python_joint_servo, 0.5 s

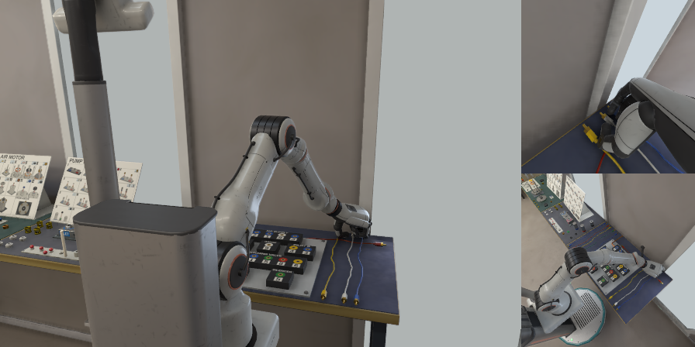R joints 13 42 92 100 -28 -38, 800 -247 855, 37 -1 -93, 40 -90 17, 11, tips 24 43 155, 25 90 157, 9 62 106, -14 57 94, -30 56 85. Torso joints 500. Base. Camera -601 -310 1477, 92 28 -26, 29 -96 -2
arm.servo_j([0.229, 0.735, 1.601, 1.739, -0.496, -0.657])
arm.gripper.move(0.011)
arm.move_thumb(0.024, 0.043, 0.155)
arm.move_index(0.025, 0.090, 0.157)
arm.move_middle(0.009, 0.062, 0.106)
arm.move_ring(-0.014, 0.057, 0.094)
arm.move_little(-0.030, 0.056, 0.085)
torso.move(0.500)
base.move(0.000, 0.000, 0.000)

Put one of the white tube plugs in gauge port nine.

arm.servo_j([0.228, 0.739, 1.601, 1.727, -0.499, -0.644])
arm.gripper.move(0.003)
arm.move_thumb(0.024, 0.049, 0.155)
arm.move_index(0.025, 0.085, 0.157)
arm.move_ring(-0.015, 0.057, 0.094)
